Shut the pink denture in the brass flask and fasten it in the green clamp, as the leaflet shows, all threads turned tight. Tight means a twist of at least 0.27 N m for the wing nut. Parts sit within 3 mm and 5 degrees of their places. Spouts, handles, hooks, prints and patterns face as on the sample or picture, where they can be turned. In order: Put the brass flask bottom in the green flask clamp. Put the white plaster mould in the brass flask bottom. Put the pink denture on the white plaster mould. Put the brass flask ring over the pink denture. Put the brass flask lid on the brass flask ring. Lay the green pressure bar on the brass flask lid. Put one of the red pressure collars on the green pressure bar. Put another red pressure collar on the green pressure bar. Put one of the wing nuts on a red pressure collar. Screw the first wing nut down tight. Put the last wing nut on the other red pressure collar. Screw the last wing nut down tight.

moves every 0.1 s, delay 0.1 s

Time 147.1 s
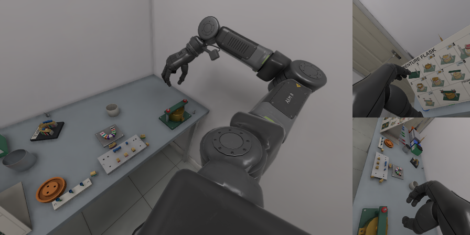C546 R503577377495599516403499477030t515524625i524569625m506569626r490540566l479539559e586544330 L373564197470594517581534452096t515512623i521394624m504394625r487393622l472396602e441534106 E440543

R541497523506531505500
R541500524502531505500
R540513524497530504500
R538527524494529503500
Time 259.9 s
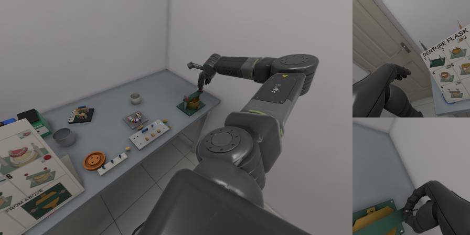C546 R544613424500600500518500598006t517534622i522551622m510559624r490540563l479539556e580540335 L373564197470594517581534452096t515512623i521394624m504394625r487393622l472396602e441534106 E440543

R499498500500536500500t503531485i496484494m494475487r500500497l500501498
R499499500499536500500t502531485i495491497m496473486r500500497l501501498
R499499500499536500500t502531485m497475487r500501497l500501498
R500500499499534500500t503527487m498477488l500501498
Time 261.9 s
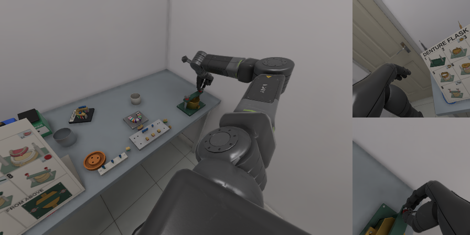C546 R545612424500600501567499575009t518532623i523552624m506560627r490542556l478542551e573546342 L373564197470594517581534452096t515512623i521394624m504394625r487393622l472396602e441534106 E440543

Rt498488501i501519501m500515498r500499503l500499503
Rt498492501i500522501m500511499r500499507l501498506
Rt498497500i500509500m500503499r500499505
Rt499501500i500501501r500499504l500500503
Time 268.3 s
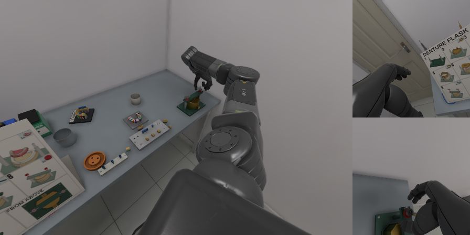C546 R546613425500600500597500524047t515516625i524578625m506578626r490540566l479539560e558558351 L373564197470594517581534452096t515512623i521394624m504394625r487393622l472396602e441534106 E440543

R496497498500453501500e537473477
R497498498500453501500
R498498498500453501500
R498499498500453500500
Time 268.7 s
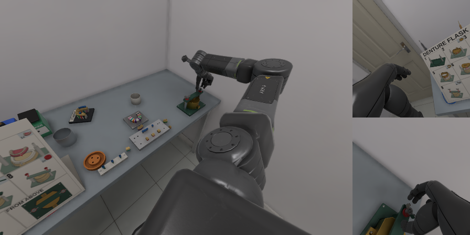C546 R545612424500600500562500578047t515516625i524578625m506578626r490540566l479539560e573547343 L373564197470594517581534452096t515512623i521394624m504394625r487393622l472396602e441534106 E440543

R498499499500454500500
R498499499500456501500
R499499499500459501500
R500499500501462501500e511504490
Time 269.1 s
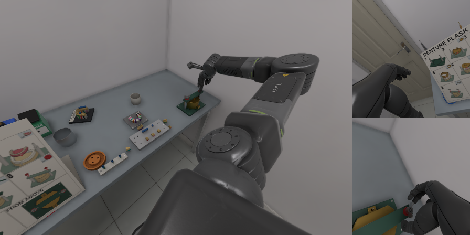C546 R544612423500600499505501600047t515516625i524578625m506578626r490540566l479539560e580540335 L373564197470594517581534452096t515512623i521394624m504394625r487393622l472396602e441534106 E440543

R500499500501465500500
R500499500500465500500e507521497
R500500499500464500500
R498500499500462500500
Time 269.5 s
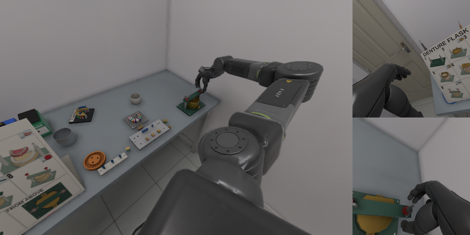C546 R545612423500600499457501590047t515516625i524578625m506578626r490540566l479539560e584544332 L373564197470594518581534452096t515512623i521394624m504394625r487393622l472396602e441534106 E440543

R499500499500459500500
R499499499500457500500
R499498499501462500500
R499498499501470500500t500503500i500498501m500497500
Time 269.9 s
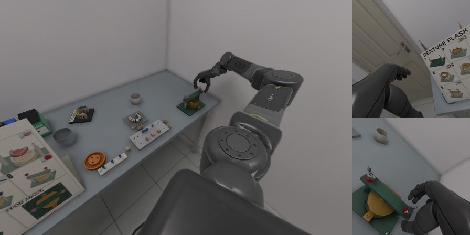C546 R545613423500600499416500554047t515516625i524578625m506578626r490540566l479539560e580553337 L373564197470594517581534452096t515512623i521394624m504394625r487393622l472396602e441534106 E440543

R499499499500483500500t500505500i500495501m500495500
R499499499500493500500t500505500i500495500m500495500
Rt500505500i500494500m500495500
Rt500505500i500494500m500495500
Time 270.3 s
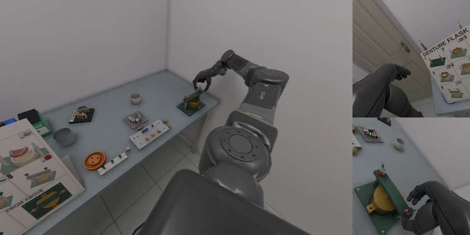C546 R545613422500600500406500535037t515521625i524573626m506573626r490540566l479539560e574555342 L373564197470594517581534452096t515512623i521394624m504394625r487393622l472396602e441534106 E440543

Rt500505500i500494500m500495500
Rt500505500i500494500m500494500
Rt500505500i500494500m500494500
Rt500506500i500494500m500494500
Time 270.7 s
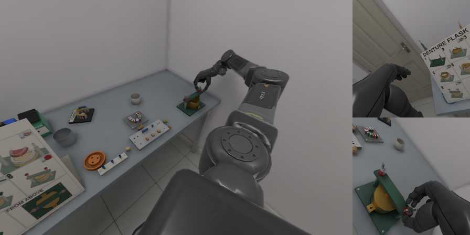C546 R545613422500600500406500535024t515527625i524565626m506566626r490540566l479539560e574555342 L373564197470594517581534452096t515512623i521394624m504394625r487393622l472396602e441534106 E440543

Rt500506500i500494500m500494500
R499499500t500506500i500494500m500494500
Rt500506499m500499499
Rt501507498i499496499m500496498
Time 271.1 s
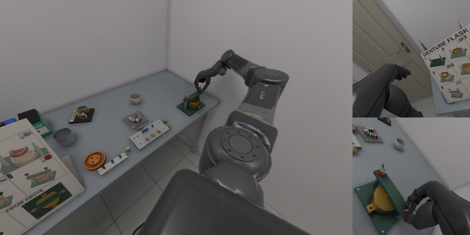C546 R545613422500600500406500535011t515533625i524558626m506561626r490540566l479539560e574555342 L373564197470594517581534452096t515512623i521394624m504394625r487393622l472396602e441534106 E440543

Rt502521492i498491496m500489495r500500498l500500498
R499499500500502500500t502525490i498489495m499485494r500500497
R498499500500513499500t501517493i499494497m499488495r500500497l501500497
R498499500500527499500t500520492i499494497m499487494r500500497
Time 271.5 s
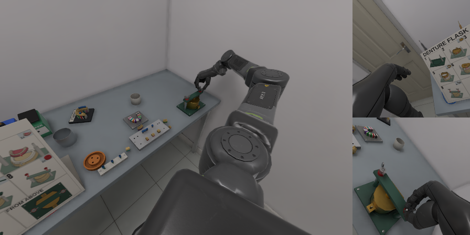C546 R545613422500600499407500537006t516536624i523553624m506561626r490540564l479539558e574554342 L373564197470594517581534452096t515512623i521394624m504394625r487393622l472396602e441534106 E440543

R498499501500536500500t501522490i498493497m500485492r500500497l501501497e525493477
R498499501500538500500t504526488i498493497m500483492r500500497
R498499502500538500500t506529486i498492496m499481490r500500497l500500498
R499499502500537499500t507530486i499493497r500501497l500500498
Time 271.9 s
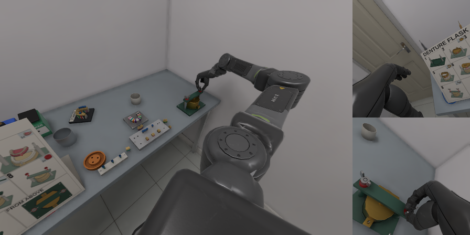C546 R545613423500600499434501575006t512536623i522551623m507562626r490540560l479540555e583552335 L373564197470594517581534452096t515512623i521394624m504394625r487393622l472396602e441534106 E440543

R499498503501536500500m499480490l500500498
R500498503501536500500t507529487r500501498l500501498
R500499503500537500500t508529487i500499500e494487504
R501499504500538499500t509528488i500502501m501483492r499501499l500501499
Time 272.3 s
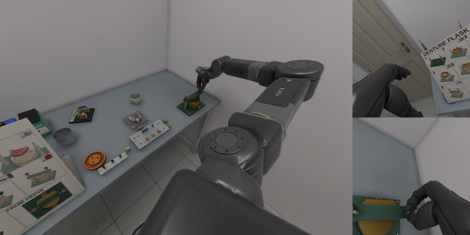C546 R544613423499600500477500597003t510536623i522546621m504562626r490541557l479540552e584543332 L373564197470594517581534452096t515512623i521394624m504394625r487393622l472396602e441534106 E440543

R502499504500539499500t511526489i500504502l500501499
R502499503500540499500t512524490i501504502m500484492r500501499
R502499503500531499500i501503502m498482492r500501499
R502499502500518499500t515523492r500501499
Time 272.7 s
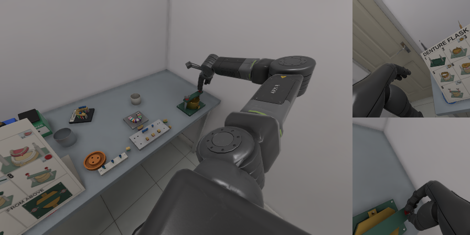C546 R544613424499600500526500597005t507536623i522548622m508563626r490542556l478541551e580542336 L373564197470594517581534452096t515512623i521394624m504394625r487393622l472396602e441534106 E440543

Rt515522492
R503499501t516520493i499496498m498482492
Rt509519494i499496498m498485494
R502499501499504499500t509518495i500498499m498486495
R502499501499511499500
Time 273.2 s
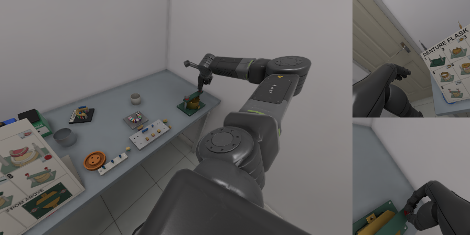C546 R544613424499600501534500594005t508535623i522548623m508562626r490543556l478541551e579543337 L373564197470594517581534452096t515512623i521394624m504394625r487393622l472396602e441534106 E440543

R503499501499519499500t510518495
R503499501499524499500t510517495
R503500501499523499500t511515496i500501501m497487495
R503500500499516499500t512514497i500502501m497488495
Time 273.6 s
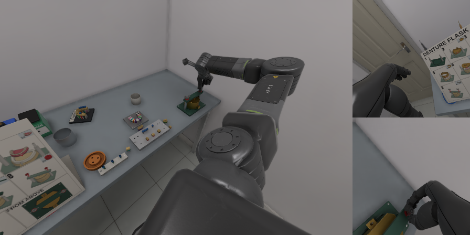C546 R544613424499600501551500586005t504535623i522548622m509563627r490543556l478541551e576545340 L373564197470594517581534452096t515512623i521394624m504394625r487393622l472396602e441534106 E440543

Rt513513498m497488496
Rt513512498i500502501
Rt513512498m498489496
Rt513511498i500502500
R503500498498495499500t513509499i501503500m498491496r500500501l500500501
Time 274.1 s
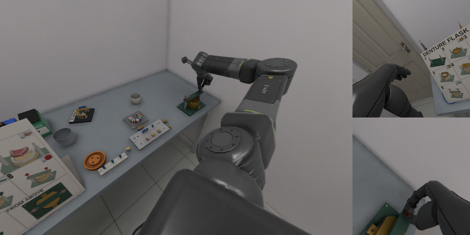C546 R544613424499600501561500579007t502534623i522551624m508563627r490543556l478541551e575546341 L373564197470594517581534452096t515512623i521394624m504394625r487393622l472396602e442534106 E440543

R503500498499484499500t512500500i501511501m498499497r500499502l501498502
R503500498499475499500t511491501i501518502m498506498r500498506l501498505
R502499498499472499500t510489501i500517501m499509499r500498508l501498507e514493487
R502498499499478499500t510488501m498510500r500499507
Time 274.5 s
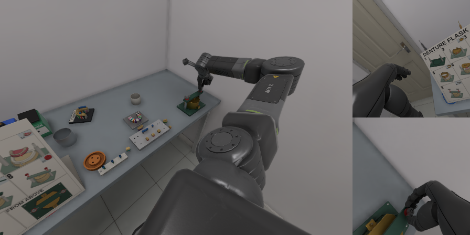C546 R544613424499600501544500590015t507532623i523561625m508563625r490541559l479540553e577543338 L373564197470594517581534452096t515512623i521394624m504394625r487393622l472396602e441534106 E440543

R500499499t507491500i500504500m498508500l500500503
R499496499t501497500m499502500r500500502
R498489500t499501500m500499500l500500501
R499478498t498502500
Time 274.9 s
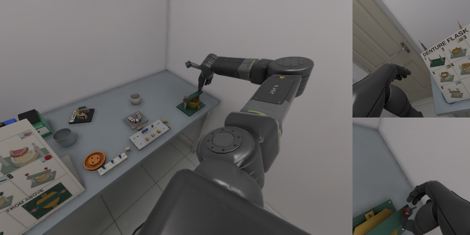C546 R544612424500600500525500597037t517520624i523572625m506574625r490540566l479539559e580543336 L373565197470594517581534452096t515512623i521394624m504394625r487393622l472396602e441534106 E440543

R499469496500502500500
R497464486500509500500
R493463474500518500500
R492466467500523500500
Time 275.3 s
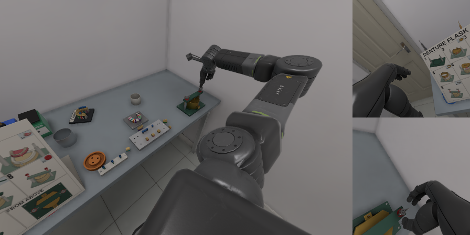C546 R544602422499600500530500595035t515522624i523572625m506572625r490540566l479539560e581541334 L373564197470594517581534452096t515512623i521394624m504394625r487393622l472396602e441534106 E440543

R493470468500522500500
R495478475500517500500
R496484483500512500500
R497491490500508500500
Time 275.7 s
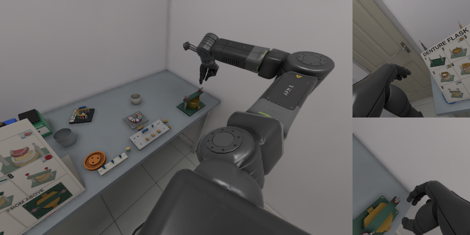C546 R542590410499600501555500583035t515522624i523572625m506572625r490540566l479539560e583538332 L373565197470594517581534452096t515512623i521394624m504394625r487393622l472396602e441534106 E440543

R498496496
hold
hold
hold
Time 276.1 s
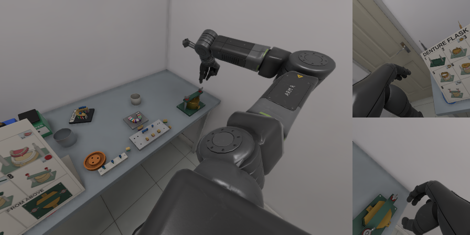C546 R541588407499600501561499579035t515522624i523572625m506572625r490540566l479539560e583538332 L373565197470594517581534452096t515512623i521394624m504394625r487393622l472396602e441534106 E440543

hold
hold
hold
hold
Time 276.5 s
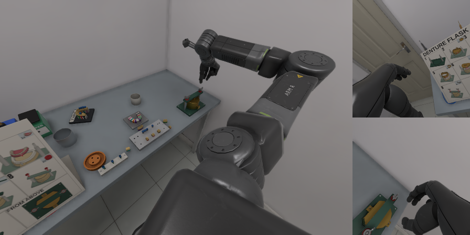C546 R541588407499600501561500579035t515522624i523572625m506572625r490540566l479539560e583538332 L373565197470594517581534452096t515512623i521394624m504394625r487393622l472396602e441534106 E440543

hold
hold
hold
hold
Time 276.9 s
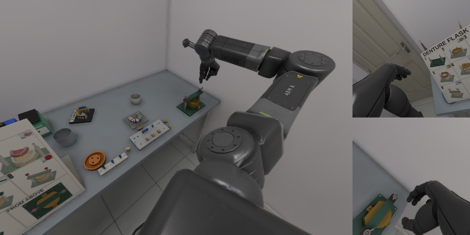C546 R541588407499600501561500579035t515522624i523572625m506572625r490540566l479539560e583538332 L373565197470594517581534452096t515512623i521394624m504394625r487393622l472396602e441534106 E440543

done
